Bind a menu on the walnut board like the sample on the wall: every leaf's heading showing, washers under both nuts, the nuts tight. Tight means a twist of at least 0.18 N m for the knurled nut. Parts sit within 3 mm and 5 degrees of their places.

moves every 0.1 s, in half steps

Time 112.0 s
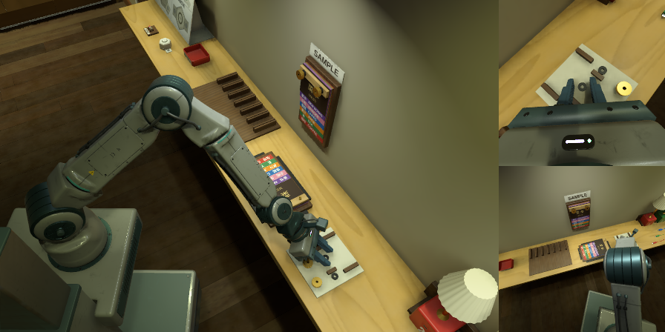C553 R549747361563575481472500404030e457639398

hold
R500502500500500500470
hold
hold
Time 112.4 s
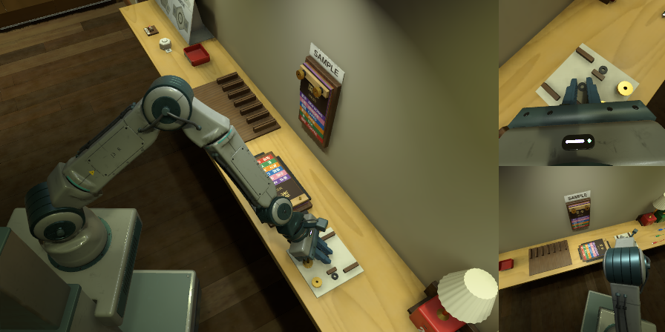C553 R549747361563575481472500404017e457639398

hold
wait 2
R498486500
R496470506500498500500
R489456532500490500500
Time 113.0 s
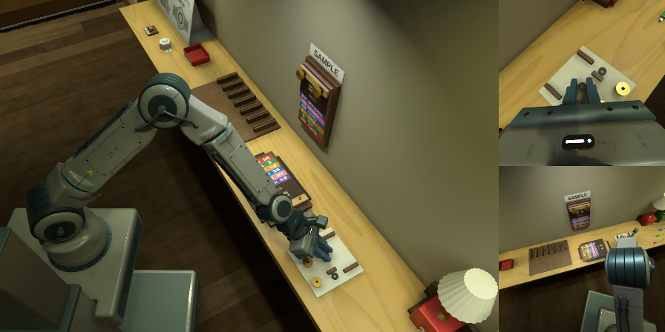C553 R548743362564575482473500404017e455637397

R479456564500480500500e460454497
R470460593500472500500e454454507
R466466607500466500500
R463476613500464500500
